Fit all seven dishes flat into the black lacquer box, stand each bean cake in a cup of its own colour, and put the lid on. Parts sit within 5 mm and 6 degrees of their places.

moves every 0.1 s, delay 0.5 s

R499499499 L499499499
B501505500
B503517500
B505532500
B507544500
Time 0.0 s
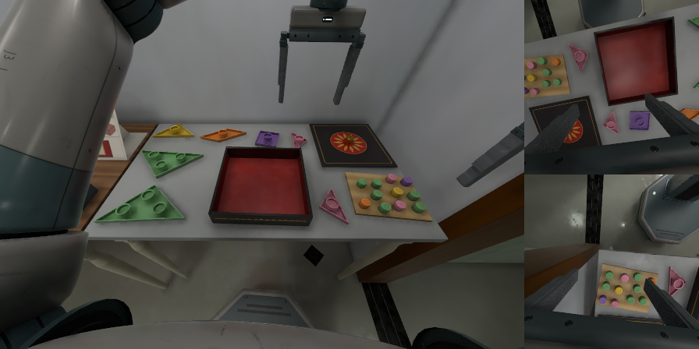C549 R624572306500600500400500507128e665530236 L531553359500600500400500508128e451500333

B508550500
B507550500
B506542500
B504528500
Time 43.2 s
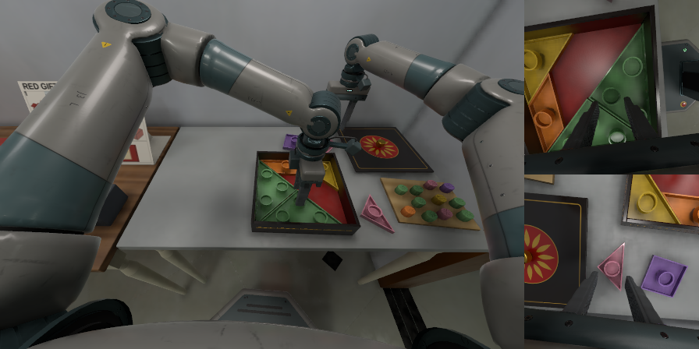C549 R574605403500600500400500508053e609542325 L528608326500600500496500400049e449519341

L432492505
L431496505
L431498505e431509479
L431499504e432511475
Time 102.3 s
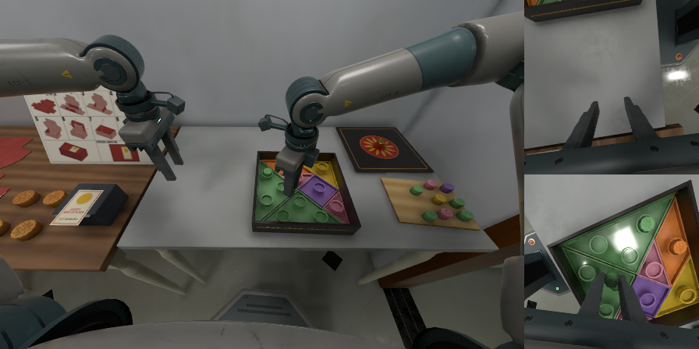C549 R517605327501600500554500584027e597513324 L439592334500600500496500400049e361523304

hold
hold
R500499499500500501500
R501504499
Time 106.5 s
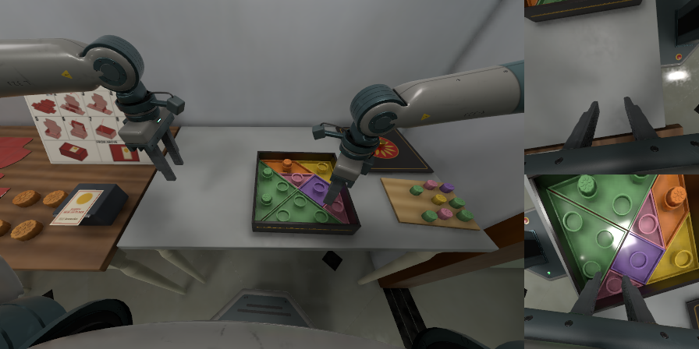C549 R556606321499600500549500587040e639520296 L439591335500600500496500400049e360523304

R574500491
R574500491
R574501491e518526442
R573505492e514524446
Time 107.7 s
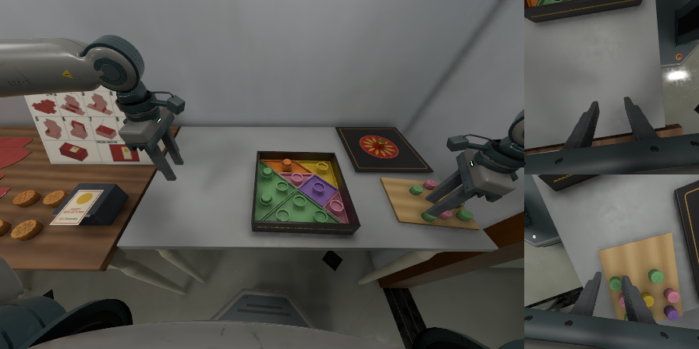C549 R623609314499600500549500587040e667544241 L439591335500600500496500400049e360523304

hold
hold
hold
R498499500
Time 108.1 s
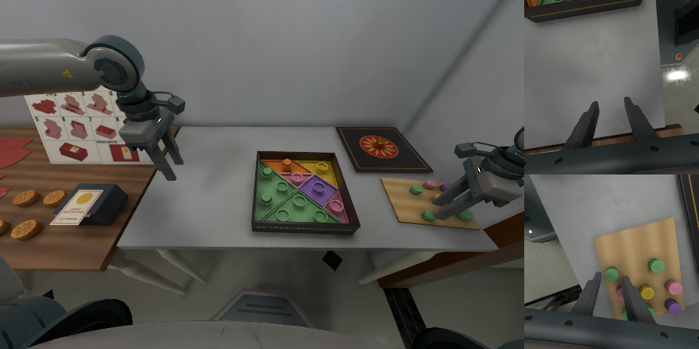C549 R629612313500600500549500587040e667546238 L439591335500600500496500400049e360523304

hold
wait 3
R500507499
R500516499
R500522499
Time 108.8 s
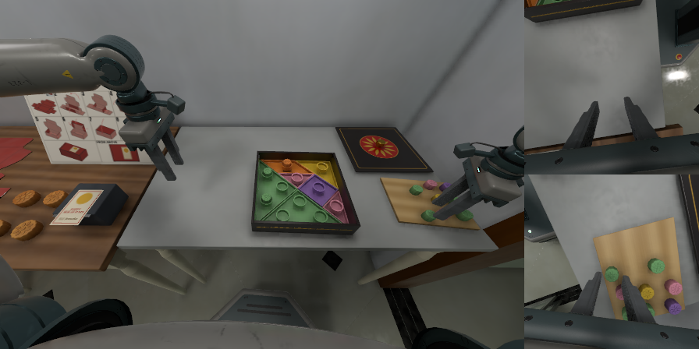C549 R629613314500600500549500587040e667546238 L439591335500600500496500400049e360523304

R500522499
R500515499
hold
hold
R499500499500500500486
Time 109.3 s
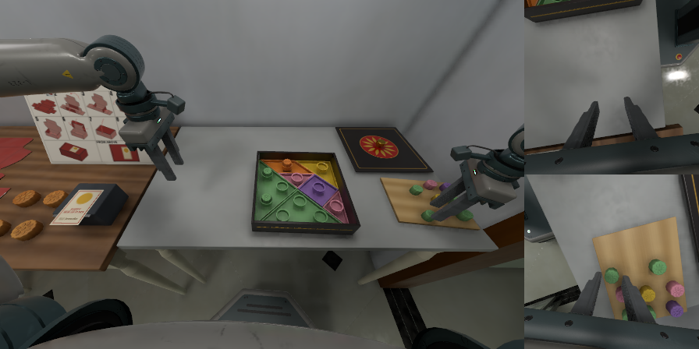C549 R629616314500600500549500587040e667546238 L439591335500600500496500400049e360523304

hold
hold
hold
hold
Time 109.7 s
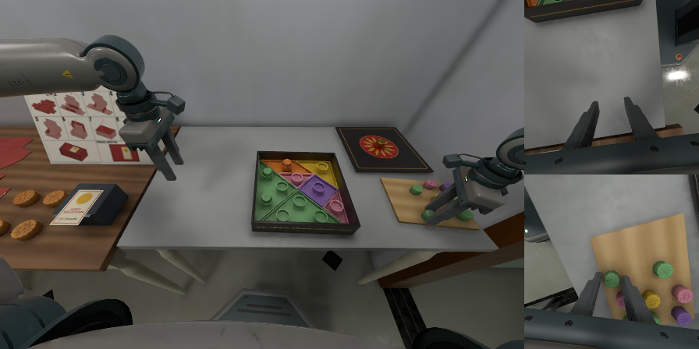C549 R629621314500600500549500587040e667547238 L439591335500600500496500400049e360523304

hold
R498488499
R493477499500501500500
R481466500500503500500
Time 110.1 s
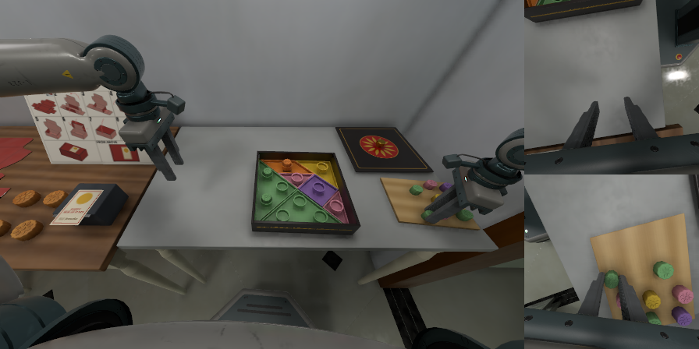C549 R629621314500600500549500587026e667547238 L439591335500600500496500400049e360523304

R466462500500505500500
R451466499500508500500
R441474498500509500500e492473538
R435482498500510500500e489470545
R432489498500511500500e485468551
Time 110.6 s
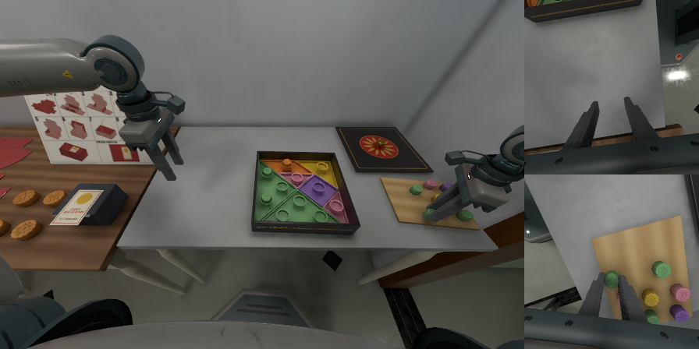C549 R628617314500600500550500587026e667547238 L439591335500600500496500400049e360523304

R431494498500511500500e481469556
R430497498500512501500e476470559
R430499498500511501500e471471562
R430499498500511501500e466472564
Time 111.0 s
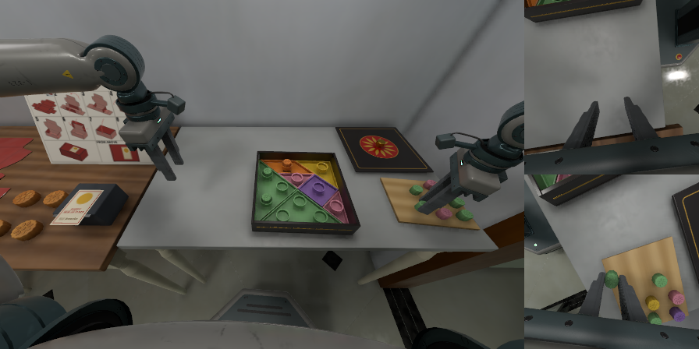C549 R612607314500600500557500582026e666542246 L439591335500600500496500400049e360523304

R429499498500511501500e460473566
R429500498500512501500e453475567
R429500497500512501500e448476565
R429500498500511502500e442478562
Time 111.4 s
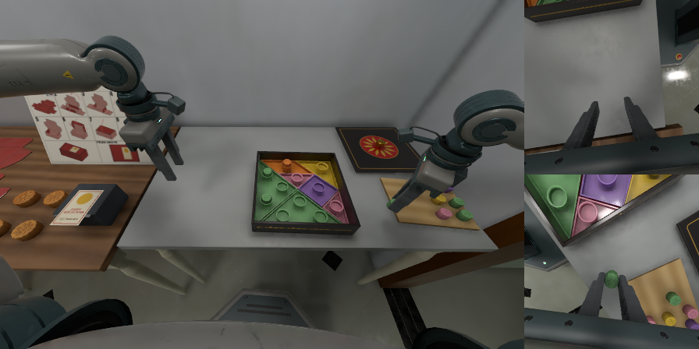C549 R588605314501600500568499573026e658529268 L439592335500600500496500400049e360523304

R429500498500511502500e439479558
R430500498500511501500
R430500498500512501500
R430500498500511501500
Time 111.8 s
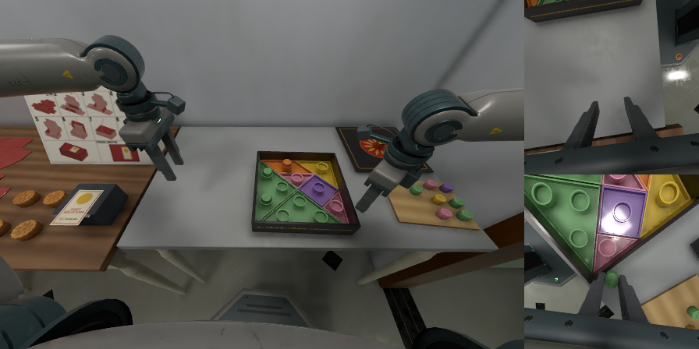C549 R566605313501600500577499564026e644520290 L439591335500600500496500400049e360523304

R432500498500511501500e431489540
R436501498500510501500e434491533
R448502498500508501500e446493524
R461502498500506501500
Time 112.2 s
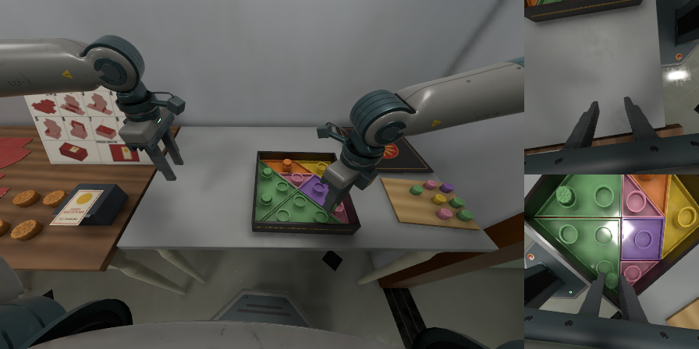C549 R543605313501600500584499553026e623513308 L439591335500600500496500400049e360523304

R477501499
hold
R497500499500501501500
hold
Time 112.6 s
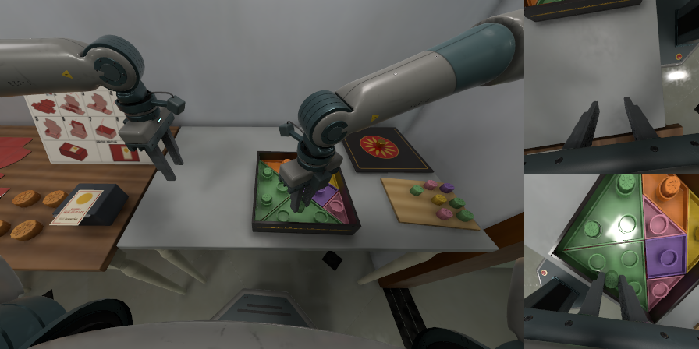C549 R525605313501600500590499544026e606510318 L439591334500600500496500400049e361523304

hold
hold
hold
R502500499
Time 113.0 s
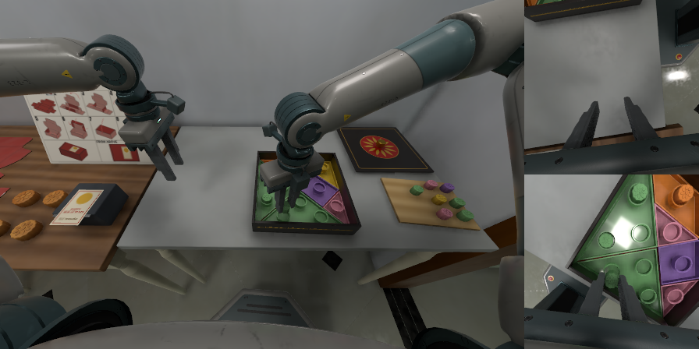C549 R517606313501600500591499541026e595508322 L440591334500600500496500400049e361523304

hold
hold
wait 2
R501508498
R501517498
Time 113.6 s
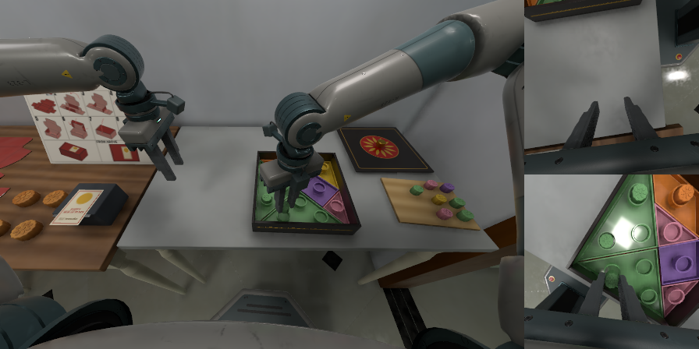C549 R517606313500600500592500540026e596509322 L439591334500600500496500400049e360523304

R501523498
R501523499
R501520498
R501516498
R501510499
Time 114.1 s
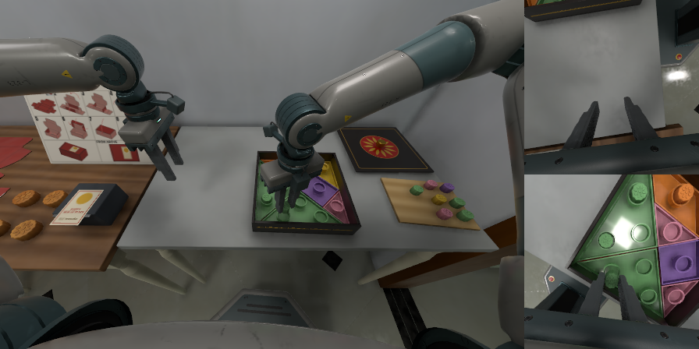C549 R517607313500600500592500540026e595510323 L439591335500600500496500400049e360523304

R501505499
hold
hold
R501500499501500500514
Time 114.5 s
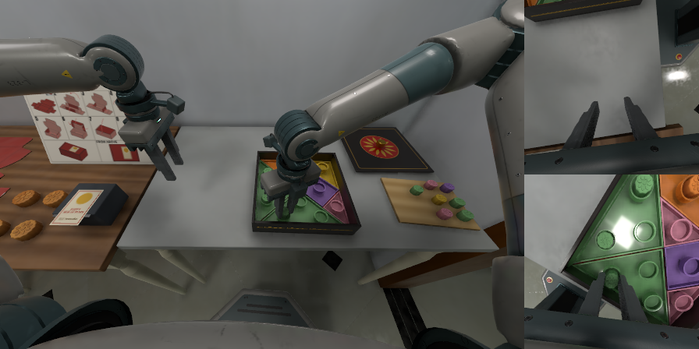C549 R517615313500600500592500540026e594515325 L439591334500600500496500400049e360523304

hold
hold
hold
R500497499
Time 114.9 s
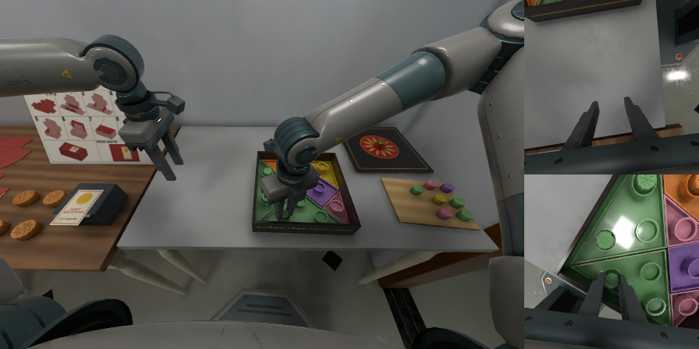C549 R517616313500600500591500540026e594516326 L439591334500600500496500400049e360523304

R501487499
R505474500
R519464503e528478481
R536461506e546480472
R553471510e562490466
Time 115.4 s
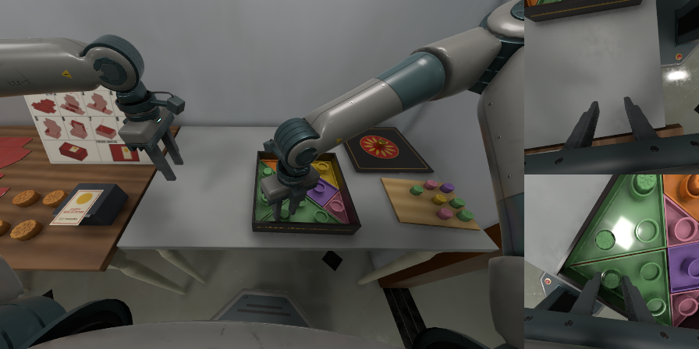C549 R517617313500600500592499540040e594516326 L439591334500600500496500400049e360523304

R564483513e571503462
R570493514e572512459
R573498514e570516455
R573499514e567517452
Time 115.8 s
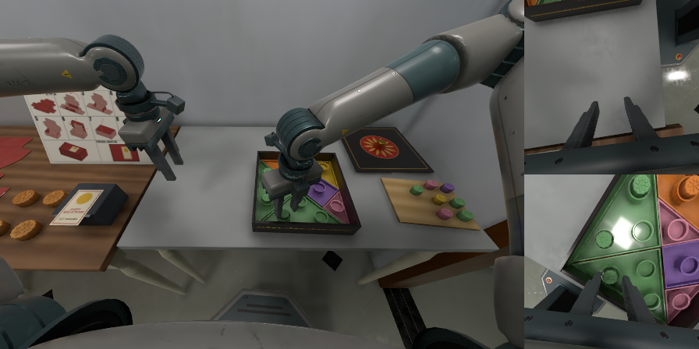C549 R520609313500600501591499540040e601510321 L440592334500600500496500400049e361523304

R573500514e562520450
R574500515e556522449
R574500515e550523449
R574499515e544522449
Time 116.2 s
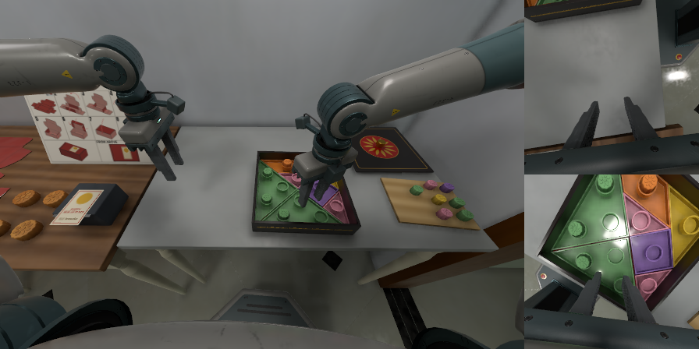C549 R537603317500600500591500540040e618511311 L439591335500600500496500400049e360523304

R573499515e538521451
R573499515e533521453
R573499515e528521457
R574500515500500499500e523520461
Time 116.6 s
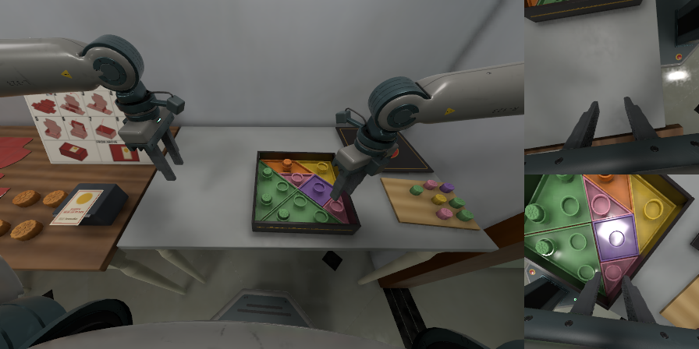C549 R563603323499600500591500540040e643519290 L439591335500600500496500400049e360523304

R574500515e519518465
R573501515e515515469
R573503515
R571509515
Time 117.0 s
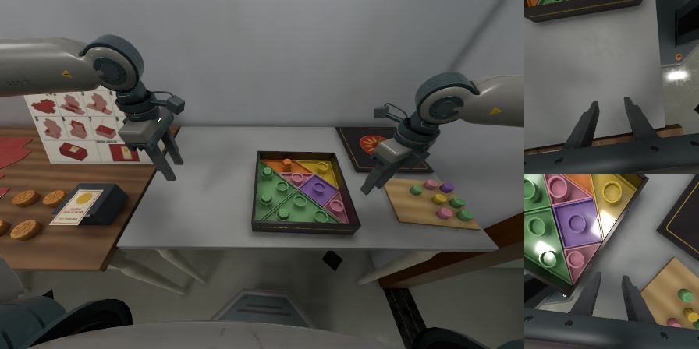C549 R587603328499600500591501540040e655526274 L439591335500600500496500400049e360523304

R566515514
R551521511
R534524508
R518518504
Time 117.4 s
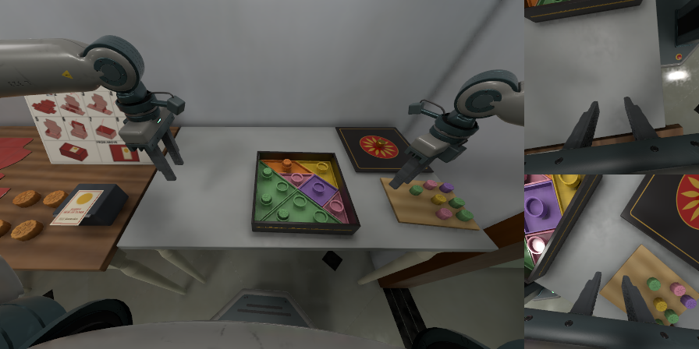C549 R610604333499600500591501541040e661532263 L439592335500600500496500400049e360523304

hold
hold
hold
hold
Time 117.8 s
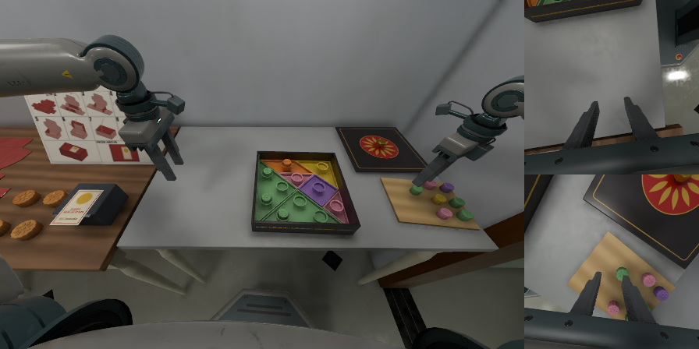C549 R630609337499600500591501541040e663537258 L439591335500600500496500400049e360523304

hold
hold
R498499500
R498498500
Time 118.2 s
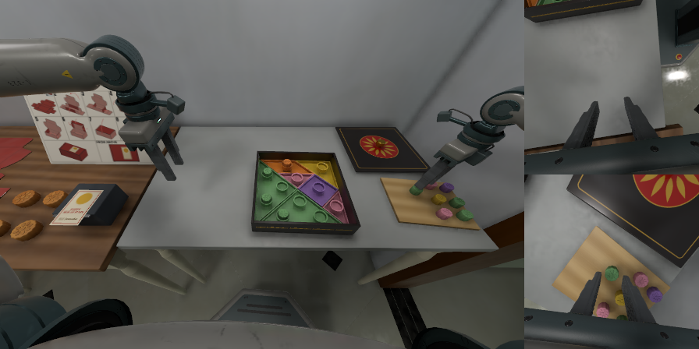C549 R633612338500600500591500541040e663538258 L439591335500600500496500400049e360523304

R498498500
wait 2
R499508499
R500516499
R500523499
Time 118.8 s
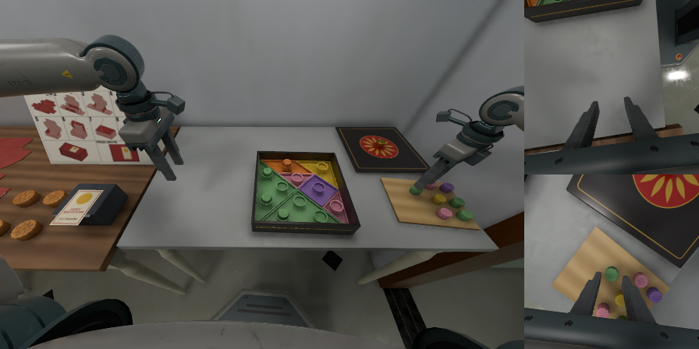C549 R633612338500600500591500541040e663538258 L439591335500600500496500400049e360523304

R500522499
R499515499
hold
R499502499
R500500499500500500486
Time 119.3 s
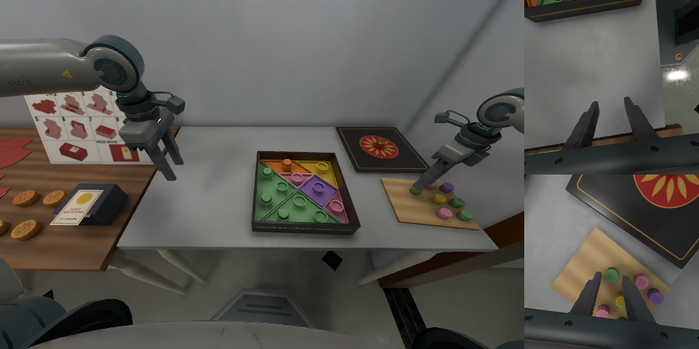C549 R633614338500600500591500541040e663538259 L439591335500600500496500400049e360523304

hold
hold
hold
R499499499
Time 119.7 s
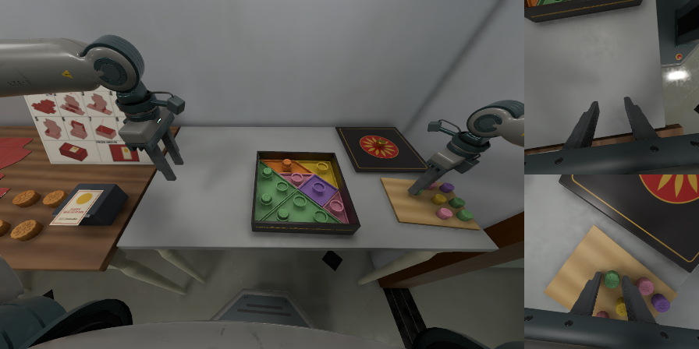C549 R633620338500600500591500541040e663540259 L439591335500600500496500400049e360523304

hold
hold
R497488499e499493501
R493476499e498488502
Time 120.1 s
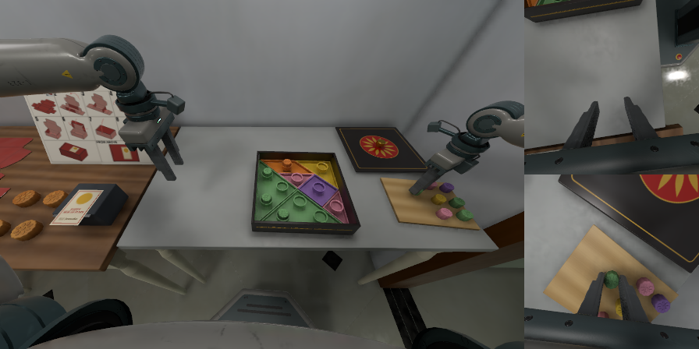C549 R633621338500600500591500541028e663540259 L439591335500600500496500400049e360523304

R480465500
R465461500
R450466500
R440474501
R434483500
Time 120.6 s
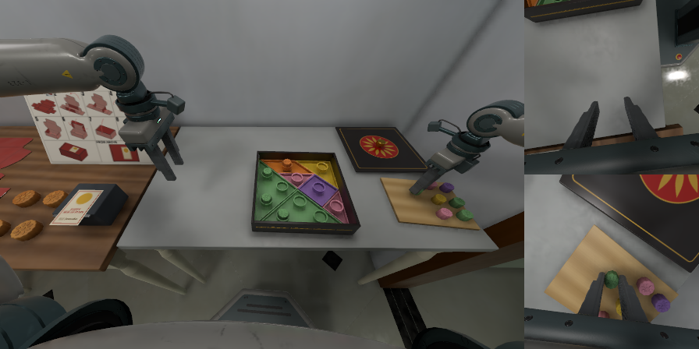C549 R632618338500600500591500540027e663538259 L439591335500600500496500400049e360523304

R431489500e480480539
R430494500e477480542
R429497500e474480544
R429499500e471481545
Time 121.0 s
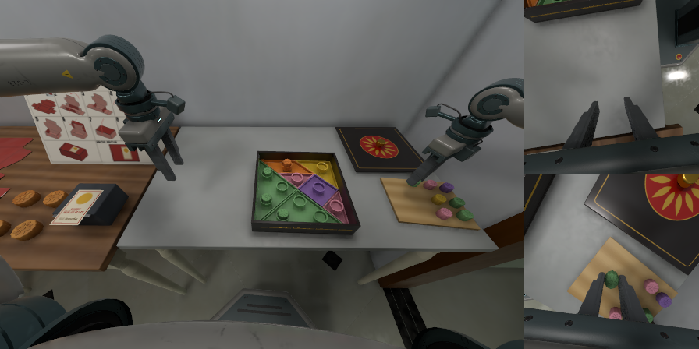C549 R621608338500600500591500540027e661534262 L439591335500600500496500400049e360523304

R429499499
R430499500
R430499500
R430499500e457487547
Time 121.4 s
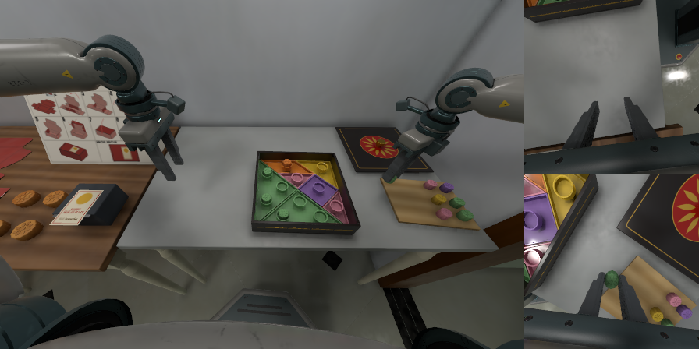C549 R597605339501600500591499540027e654527277 L439591335500600500496500400049e360523304

R429499500e454487546
R429500499e449487545
R430500499e446489543
R430499500e444491541
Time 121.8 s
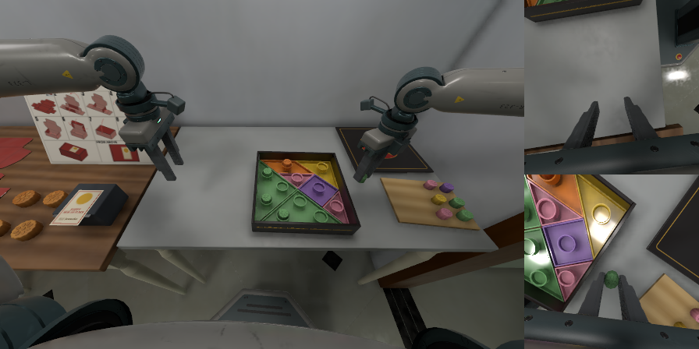C549 R574605339501600500591499540027e643521292 L439591335500600500496500400049e360523304

R431499500e442493538
R431500500e441495535
R434501500e442497531
R445502499
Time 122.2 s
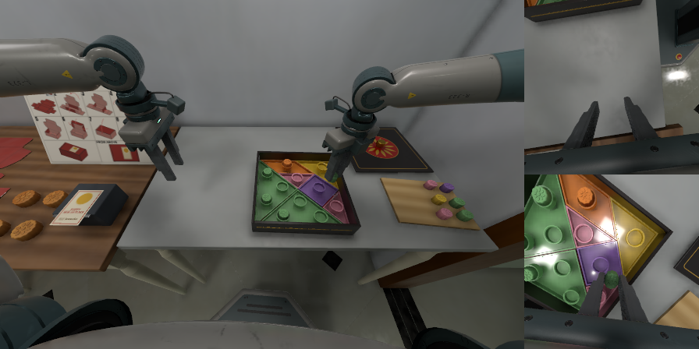C549 R554605340501600500591499540027e631518304 L439591334500600500496500400049e360523304

R458502499
R475501499
hold
hold
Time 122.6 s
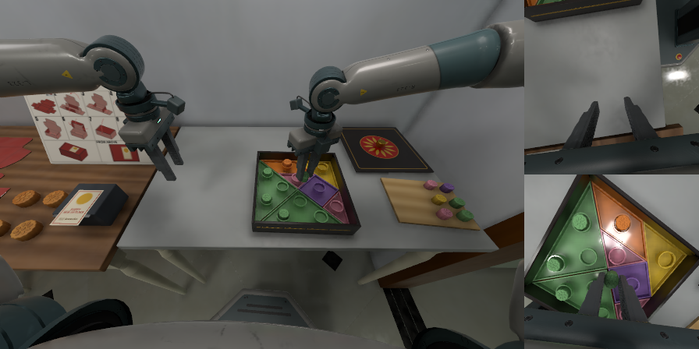C549 R529605340501600500591499541027e608514319 L439592334500600500496500400049e360523304

hold
hold
hold
hold
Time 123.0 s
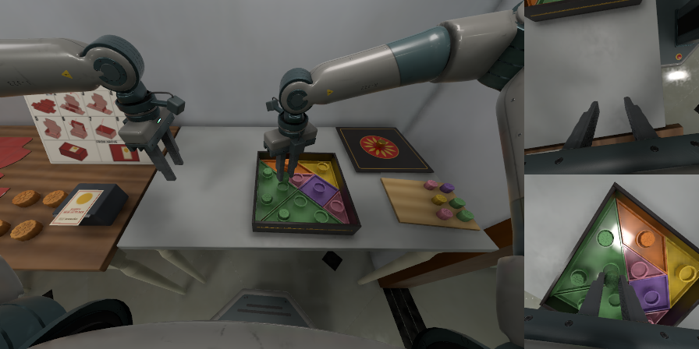C549 R519606340501600500591499541027e599514323 L439592334500600500496500400049e361523304

hold
R502500499
R503500499
hold
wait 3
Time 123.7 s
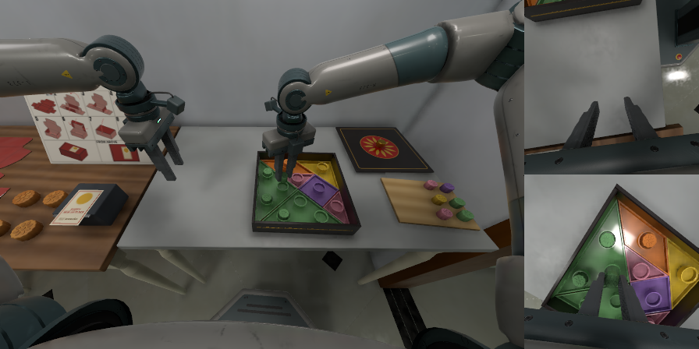C549 R518606340500600500591500541027e598514324 L439591334500600500496500400049e360523304

R501508499
R501517499
R501523498
R501524498
R500520499
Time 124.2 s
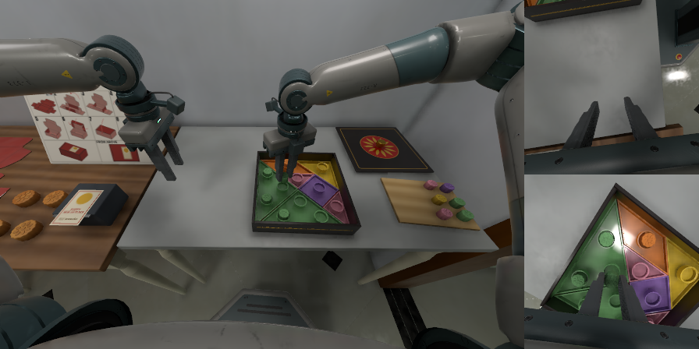C549 R519606340500600500591500541027e598514324 L439592334500600500496500400049e360523304

R500516499
R500510499
hold
hold
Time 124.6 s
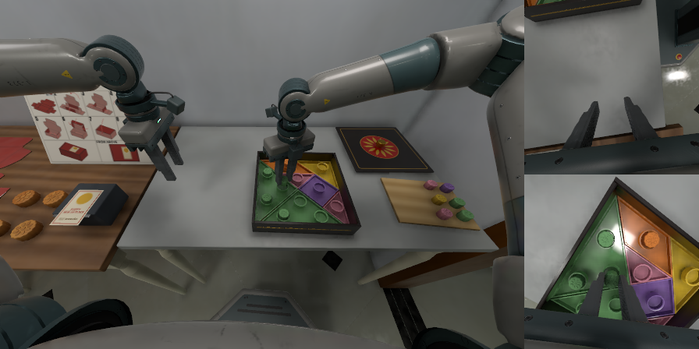C549 R519611340500600500591500540027e598517325 L439592334500600500496500400049e360523304

hold
hold
R501500499500500500513
hold
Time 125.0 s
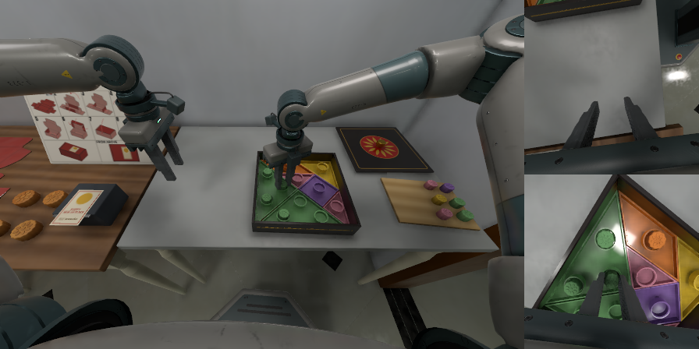C549 R519616340500600500591500540027e597521326 L439592334500600500496500400049e360523304

hold
R501499499
R502493499
R504482498
R514471496e515482488
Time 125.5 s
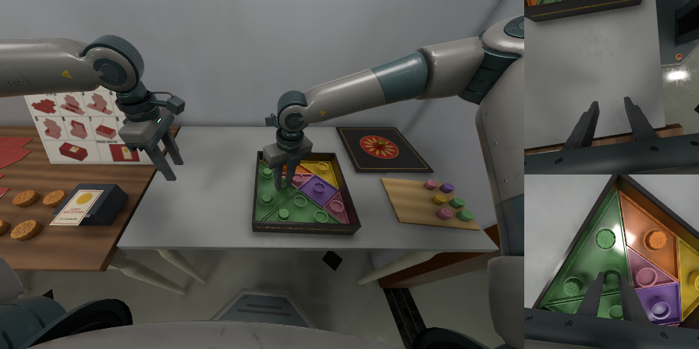C549 R519617340500600500591500541040e597521326 L439591334500600500496500400049e360523304

R529463493
R545466490
R558475488
R566485486500500500500
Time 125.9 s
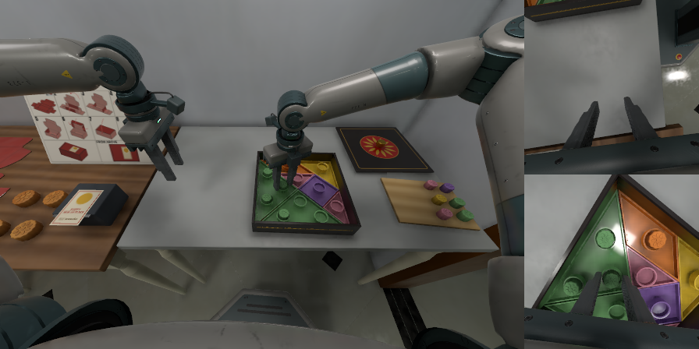C549 R519615340500600500591500541040e598520326 L439592334500600500496500400049e360523304

R569493485e561503460
R570497485e560507457
R570499485e558510454
R570499485e556514451
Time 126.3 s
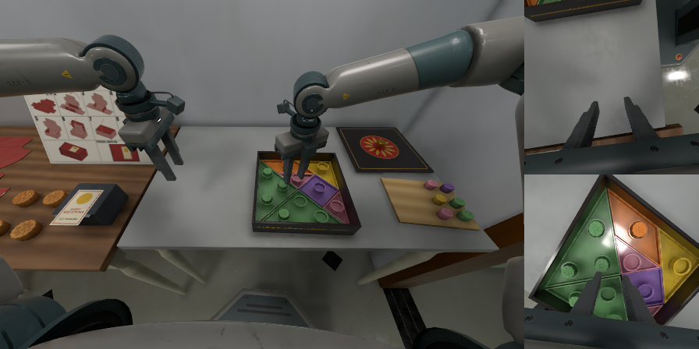C549 R531605338500600500591500541040e610514318 L440591334500600500496500400049e361523304

R570500485e553516448
R570499484e550518445
R570500485e547521443
R570500484e542521442
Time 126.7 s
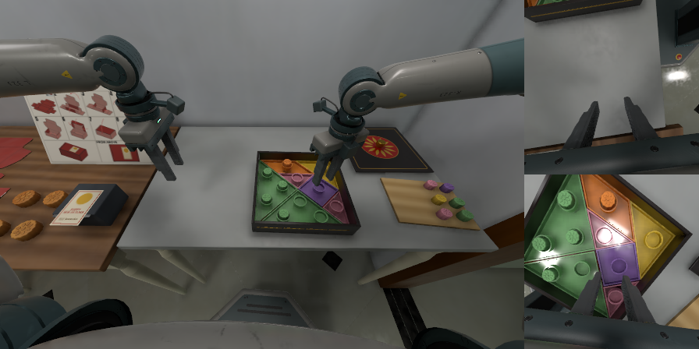C549 R550603334500600500591500541040e625515308 L439592334500600500496500400049e360523304

R570499485e538523441
R569499485e533525442
R569500485e529526442
R570500485e524526444
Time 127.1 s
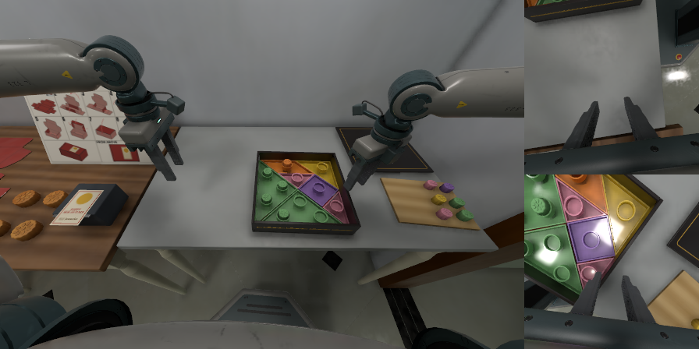C549 R573603329499600500591500541040e644520290 L439592335500600500496500400049e360523304

R570500485
R570500485
R570502485
R568507485
